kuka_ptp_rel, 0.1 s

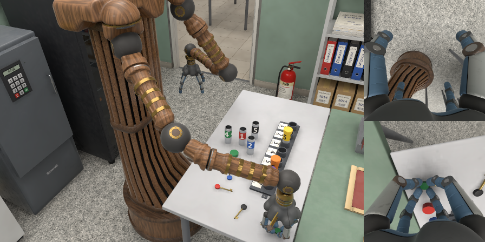R joints 39 61 -84 52 63 -77 -111, 813 -390 818, 0 0 -100, -59 81 0, 22, tips 0 -21 179, 21 0 179, 0 20 179, -21 0 179. L joints 15 36 128 118 -27 -94 96, -49 550 751, 0 0 -100, 38 93 0, 195, tips 0 110 179, 110 0 179, 0 -110 179, -110 0 179. Torso joints 443. Base. Camera 880 -1167 1937, -41 68 -61, 88 47 -6

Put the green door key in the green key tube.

R: SET_index({index_x 3.0, index_y 0.0, index_z 0.0})
R: SET_ring({ring_x 1.1, ring_y -0.5, ring_z 0.1})
